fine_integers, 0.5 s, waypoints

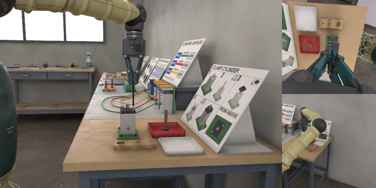R 701 4 215, 0 -1 -100, -100 4 0, 4. Camera 810 -923 315, -9 98 -16, 100 9 1
70073,382,21518,21758,-22581,47,418

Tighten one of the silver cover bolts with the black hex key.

69117,-62,21318,30321,-7893,-114,0
